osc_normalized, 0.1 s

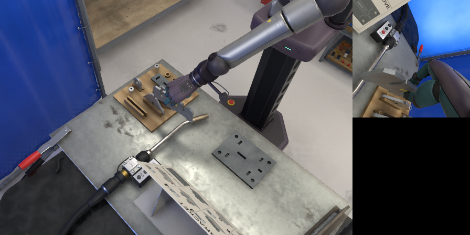R 597 -90 178, -1 -47 -88, 99 -10 4, 3, tips 15 34 125, 24 49 125, 7 54 125, -10 43 56, -22 42 51. Base. Camera 1091 375 1072, -42 -37 -83, -70 71 3

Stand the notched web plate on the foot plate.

[-0.042, 0.133, -0.003, -0.014, 0.003, -0.017, 1.00, 0.000, 0.000, 0.000, 0.000, 0.000, 0.000, 0.000, 0.000, 0.000, 0.000, 0.000, 0.000, 0.000, 0.000, 0.000, 0.000, 0.000, 0.000]
